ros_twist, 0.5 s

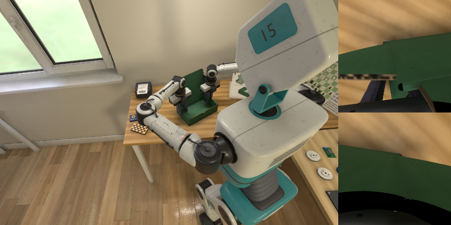R 525 -134 786, 1 -1 -100, 7 -100 1, 9. L 512 78 815, 1 -9 -100, 9 -99 9, 36. Base. Camera -159 433 1648, 63 -24 -74, -45 -89 -9

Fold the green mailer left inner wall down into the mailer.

right_twist: {linear: {x: 0.000, y: 0.000, z: 0.000}, angular: {x: 0.00, y: 0.00, z: 0.00}}
right_gripper: {position: 0.000}
left_twist: {linear: {x: -0.003, y: 0.017, z: -0.029}, angular: {x: 0.16, y: 0.00, z: 0.00}}
left_gripper: {position: 0.000}
cmd_vel: {linear: {x: 0.000, y: 0.000}, angular: {z: 0.000}}
